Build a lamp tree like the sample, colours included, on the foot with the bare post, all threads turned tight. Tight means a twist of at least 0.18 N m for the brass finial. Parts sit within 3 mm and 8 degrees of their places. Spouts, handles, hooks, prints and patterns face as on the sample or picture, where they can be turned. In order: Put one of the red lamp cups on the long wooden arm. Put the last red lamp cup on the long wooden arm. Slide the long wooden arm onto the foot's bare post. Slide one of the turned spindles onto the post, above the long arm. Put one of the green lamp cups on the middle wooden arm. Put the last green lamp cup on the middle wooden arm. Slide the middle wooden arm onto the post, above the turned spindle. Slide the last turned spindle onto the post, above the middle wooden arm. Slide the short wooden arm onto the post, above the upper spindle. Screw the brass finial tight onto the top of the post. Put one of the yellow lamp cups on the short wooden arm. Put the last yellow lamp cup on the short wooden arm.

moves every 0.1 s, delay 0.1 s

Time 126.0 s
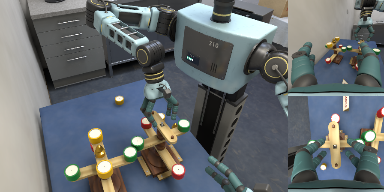C541 R512639384516594470407504465052t518466631i519534631m481533631r481466631e458579462 L527621313423507563563513576112t519566631i519434631m481434631r481566631e618633337

R494483504507518501500
R494483504507518501500
R494483504507518500500e507484496
R494483504507516500500
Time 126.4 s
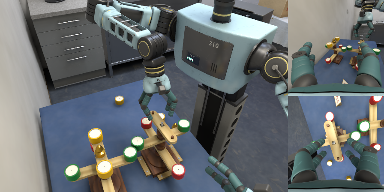C541 R509633385509597475401506486052t518466631i519534631m481533631r481466631e459574460 L527621313423507563563513576112t519566631i519434631m481434631r481566631e618633337

R495484504506514500500
R497489504
R498494503
hold
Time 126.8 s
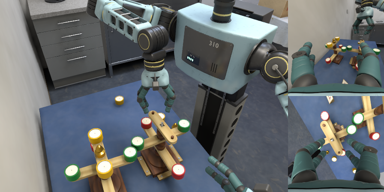C541 R508628386506598481400506502052t518466631i519534631m481533631r481466631e461571460 L527621313423507563563513576112t519566631i519434631m481434631r481566631e618633337

hold
hold
B499500500
B493502500
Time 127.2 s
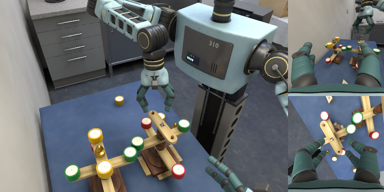C541 R508628386506598481400506502052t518466631i519534631m481533631r481466631e461571460 L527621313423507563563513576112t519566631i519434631m481434631r481566631e618633337

B480504500
B466508499
B453510499
R506497504500501501500 B445512499
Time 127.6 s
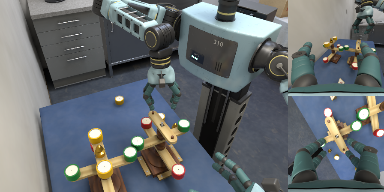C541 R518628393506598481400507502052t518466631i519534631m481533631r481466631e472571467 L538621320423507563564513576112t519566631i519434631m481434631r481566631e630633343

B440513499
B440514499
B443513499
R497501500 B451511499
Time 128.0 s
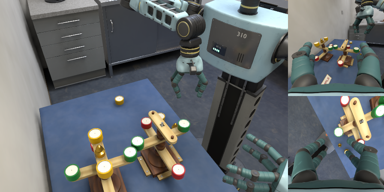C541 R542628405505598481400506503052t518466631i519534631m481533631r481466631e495571479 L561621333423507563564513576112t519566631i519434631m481434631r481566631e651633355

B461509499
B474506500
B488502500
hold
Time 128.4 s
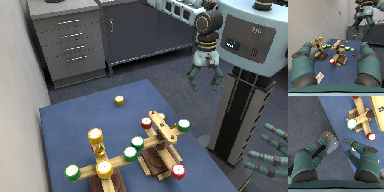C541 R553628412505598481400506503052t518466631i519534631m481533631r481466631e506571485 L572620339423507563564514576112t519566631i519434631m481434631r481566631e661633361

hold
hold
hold
hold
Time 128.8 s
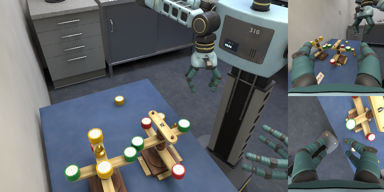C541 R551628411506598481400506503052t518466631i519534631m481533631r481466631e505571485 L570621338423507563564513576112t519566631i519434631m481434631r481566631e661633361

hold
hold
hold
hold
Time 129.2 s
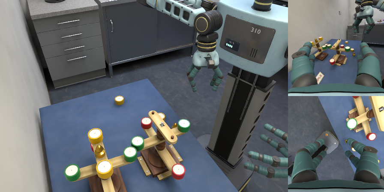C541 R551628411505598481400506503052t518466631i519534631m481533631r481466631e505571485 L571621338423507563564513576112t519566631i519434631m481434631r481566631e661633361

hold
hold
R500496508t500505500i500495500m500496500r500505500
R498494514500499500500
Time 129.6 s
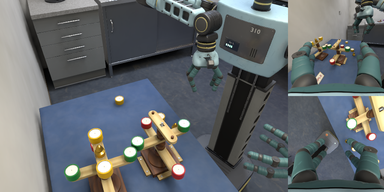C541 R551628412505598481400506503050t518467631i519533631m481533631r481466631e505571485 L571621338423507563564513576112t519566631i519434631m481434631r481566631e661633361

R493498523501495501500t500501500i500499500m500499500r500501500
R488507529502491501500t500507498i500490498m500490498r500510498
R483522529502486502500t500501500i500499500m500499500r500501500
R479534526503482503500t500506499i500491499m500492499r500508499
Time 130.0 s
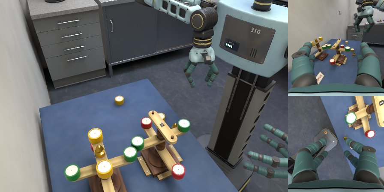C541 R548630420506598483400505494037t518473630i519527631m481527630r481473630e502573493 L571621338423507564564513576112t519566631i519434631m481434631r481566631e661633361

R478544520503480503500t500498501i500502501m500502501r500498501
R478548515504480503500
R479550511504480503500e494521505
R480550509504480504500t500499500
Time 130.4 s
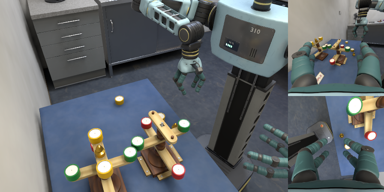C541 R540646426506599489405502470040t518471631i519528631m481528631r481472631e499582498 L571621338423507563564513576112t519566631i519434631m481434631r481566631e661633361

R482551508503480504500
R483552507503480504500
R484552505503480503500
R486552504503480503500
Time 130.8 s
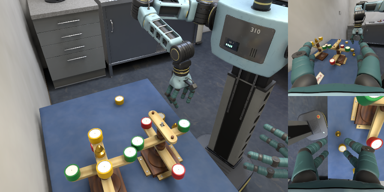C541 R534665428504600494415501447041t518471631i519528632m481528631r481471631e498590497 L571621338423507563564513576112t519566631i519434631m481434631r481566631e661633361

R488550503503480503500
R491546503503480504500e502517485
R495537502502482503500e502512485
R497527502501485503500
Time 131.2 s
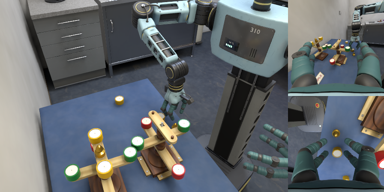C541 R530682429501600499430500428041t518471631i519528632m481528631r481471631e498596492 L571621338423507563564513576112t519566631i519434631m481434631r481566631e661633361

R499515501501491502500
hold
R500501501500499500500
hold
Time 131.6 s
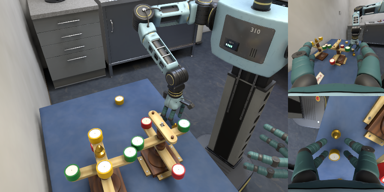C541 R530686429500600500436500423041t518471631i519528632m481528631r481471631e499597490 L571621338423507563564513576112t519566631i519434631m481434631r481566631e661633361

hold
R500506501t500501500i500499500m500499500r500501500
R500515501499500500500t500506499i500491498m500491498r500508498
R500523501t500503500i500497500m500497500r500503500
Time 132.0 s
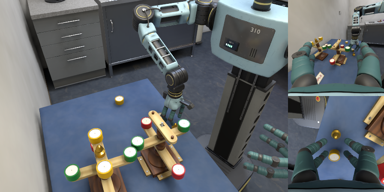C541 R530688429500600500436500423038t518473631i519527631m481527631r481473631e499598490 L571621338423507563564513576112t519566631i519434631m481434631r481566631e661633361

R500527502t500507498i500488497m500489497r500511497
R500526502t500500501i500502501m500502501r500499501
R500522502
R501515501t500497501i500505501
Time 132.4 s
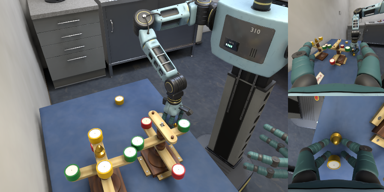C541 R530697429500600500436500423031t518476631i519523631m481523631r481477631e499603488 L571621338423507563564513576112t519566631i519434631m481434631r481566631e661633361

R500510501i500503500
Rm500501500
hold
hold
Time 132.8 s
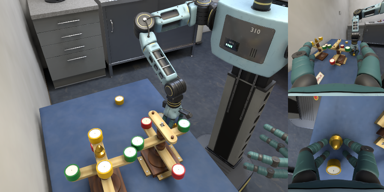C541 R530700429500600500436500423035t518474631i519525631m481525631r481475631e500605488 L571621338423507563564513576112t519566631i519434631m481434631r481566631e661633361

Rt500505500i500495500m500495500r500505500
hold
Rt500505500i500495500m500495500r500505500
Ri500495500m500495500r500505500
Ri500499500m500499500r500501500
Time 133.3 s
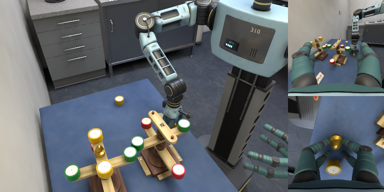C541 R530700429500600500436500423027t518478631i519522631m481520631r481480631e500605488 L571621338423507563564513576112t519566631i519434631m481434631r481566631e661633361

Rt500513495i500480493m500482493r500518493
Rt500525488i500464481m500467481r500533481
Rt500530484i500457472m500461474r500539474
R501499501t500527486i500459474m500476483r500524483
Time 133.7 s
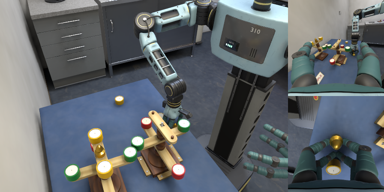C541 R530700429500600500436500423023t518482630i519521631m481505625r481495625e500605488 L571621338423507563564513576112t519566631i519434631m481434631r481566631e661633361

R501495501t500526488i500460476m500477485r500523485
R500489500t500525489i500460477m500478486r500522486
R499479499t500524490i500461478m500479487r500521487
R498471497i500462478
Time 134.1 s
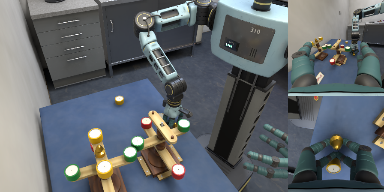C541 R530696428500600499436500423023t518482630i519521631m481505626r481495626e499603488 L571621338423507563564513576112t519566631i519434631m481434631r481566631e661633361

R497460494t500523490i500463479m500480488r500520488
R495451491t500522490i500464480m500481488r500519488
R493443487t500521491i500465481m500482489r500518489
R492439485i500466482m500483490r500517490
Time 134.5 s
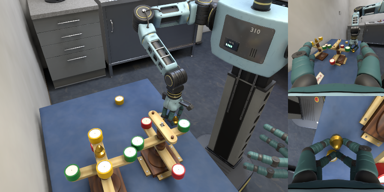C541 R528681425500600499436499423023t518481630i519521631m481505626r481495626e499596490 L571621338423507564564513576112t519566631i519434631m481434631r481566631e661633361

R491437482t500520492i500466483m500484491e503472496
R490438479i500467483r500516491e505472492
R489439477
R488441474
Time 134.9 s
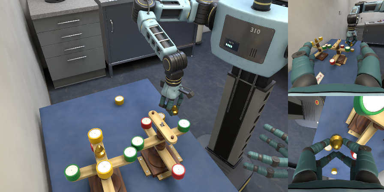C541 R524659418500600499436500423023t518481630i519521631m481505626r481495626e500586489 L571621338423507563564513576112t519566631i519434631m481434631r481566631e661633361

R486443471
R484447466t500519493i500468484m500485492r500515492
R481456459
R478468454
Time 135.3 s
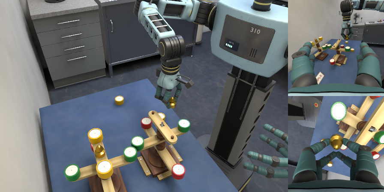C541 R518640406500600500436500423023t518481630i519521631m481506626r481495627e503580481 L571621338423507563564513576112t519566631i519434631m481434631r481566631e661633361

R478486455t500519493i500469485m500486492r500514492
R480501460
R485509471t500518494i500470486m500487493r500513493
R490511481t500517493i500471486m500488493r500512493
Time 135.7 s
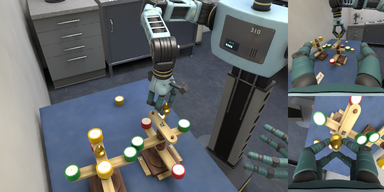C541 R511637391501600501436501423023t518481631i519521631m481506627r481495627e510582468 L571621338423507563564513576112t519566631i519434631m481434631r481566631e661633361

R494508491t500517494m500488494
Rt500516494i500472487m500489494r500511494
hold
hold
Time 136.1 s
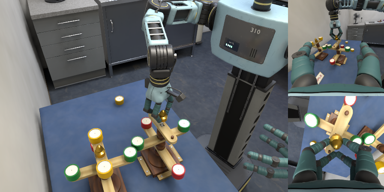C541 R510640388500600500436500423023t518481631i519521631m481506627r481495627e511583465 L571621338423507563564513576112t519566631i519434631m481434631r481566631e661633361

Ri500473488m500490495r500510495
hold
R501502502500500501500t500515495
R501505502499500502500
R500509502
R500511502
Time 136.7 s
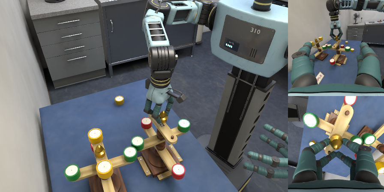C541 R510641388498600499436498423024t518481631i519521631m481506627r481495627e511584466 L571621338423507563564513576112t519566631i519434631m481434631r481566631e661633361

R500511502500500500500
R500509502i500474488m500491495r500509495
R500506501
R500504501
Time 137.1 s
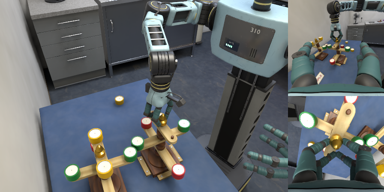C541 R510645388498600499436499423023t518481631i519520631m481506627r481495627e511585465 L571621338423507563564513576112t519566631i519434631m481434631r481566631e661633361

hold
hold
hold
R504499504500525500500e501496501
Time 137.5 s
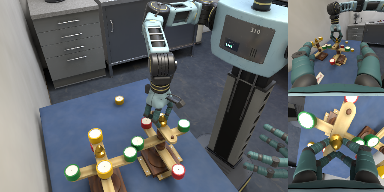C541 R510646388498600499436499423023t518481631i519520631m481506627r481495627e511586465 L571621338423507563564513576112t519566631i519434631m481434631r481566631e661633361

R507499506500549500500e501493501
R510499507500567500500e501493501
R512499505500572500500e503493499
R512499502500573500500
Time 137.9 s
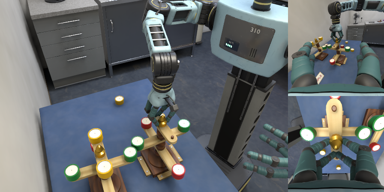C541 R512646390498600501402499480024t518481631i519520631m481506627r481495627e511583466 L571621338423507564564513576112t519566631i519434631m481434631r481566631e661633361

R512499500500573500500
R511499497500572500500
R510499495500573500500
R509499493500573501500
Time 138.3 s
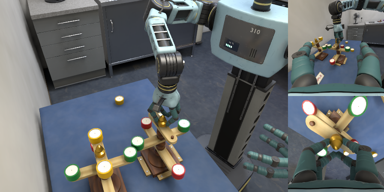C541 R516646388500600502422499563024t518481631i519520631m481506627r481495627e513581464 L571621338423507563564513576112t519566631i519434631m481434631r481566631e661633361

R507499492500573501500
R504499491500572501500e512496488
R502499490499572500500e512495488
R499499490499572500500
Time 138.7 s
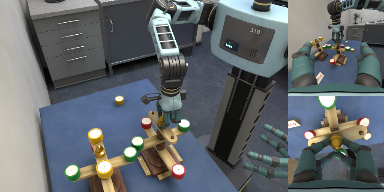C541 R518646385501600502500498600024t518481631i519521631m481506627r481495627e517580460 L571621338423507563564513576112t519566631i519434631m481434631r481566631e661633361

R496499491499573500500
R494499492500573500500
R492499493500573500500
R491499496500572501500
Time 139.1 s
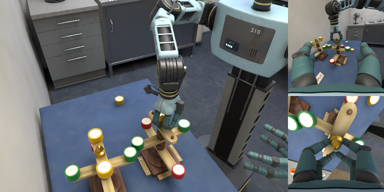C541 R516646381502600500577498563024t518481631i519520631m481506627r481495627e520580457 L571621338423507563564513576112t519566631i519434631m481434631r481566631e661633361

R489499498500572501500
R489499501500572500500
R489499503500572500500
R489499506500572500500
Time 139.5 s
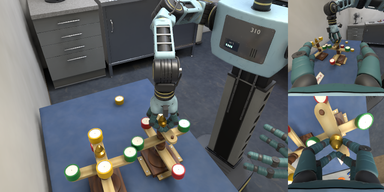C541 R512646380501600499598499481024t518480631i519520631m481506627r481495627e521579457 L571621338423507563564513576112t519566631i519434631m481434631r481566631e661633361

R490499508500573500500e502491502
R492499510500573500500
R494498511500569500500
R497498509500548500500
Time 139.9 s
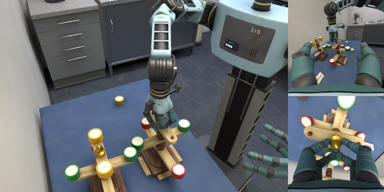C541 R509646383500600499548499412024t518480631i519520631m481506627r481495627e521575458 L571621338423507564564513576112t519566631i519434631m481434631r481566631e661633361

hold
R500499503500507500500
hold
hold
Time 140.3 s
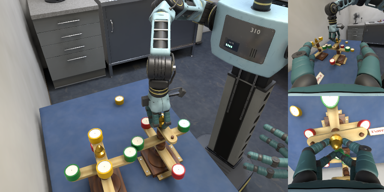C541 R509646384499600499528499404024t518480631i519520631m481506627r481495627e521574459 L571621338423507563564513576112t519566631i519434631m481434631r481566631e661633361

Rt500511497i500481493m500493497r500507497
Rt500504499i500493498m500498499r500502499
Rt500499500i500501500m500501500r500499500
R501499501500496500500t500497500i500503500m500503500r500497500
R502499498500475500500t500495500i500505500m500505500r500495500
R504499495500452500500t500493499i500506499m500513502r500487502
R507500494500435500500t500496500i500503500m500514503r500486503
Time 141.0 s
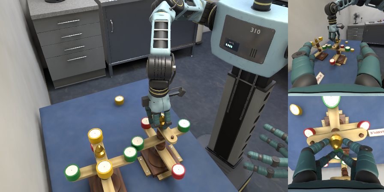C541 R509646383500600499543499410032t518476631i519524631m481510627r481490627e521575458 L571621338423507563564513576112t519566631i519434631m481434631r481566631e661633361

R509500494499430499500t500499500i500501500m500512503r500487503
R510500496500428500500i500499500m500508502
R511499498500428500500t500502500r500495501
R512499501500428500500t500501500m500503501
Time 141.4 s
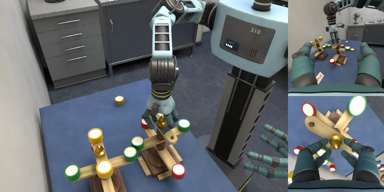C541 R512646380501600499596499473037t518474631i519527631m481523630r481477630e521579456 L571621338423507563564513576112t519566631i519434631m481434631r481566631e661633361

R512499503500428500500
R511500506500428500500
R510500508500428499500
R508500510500428499500e495500506
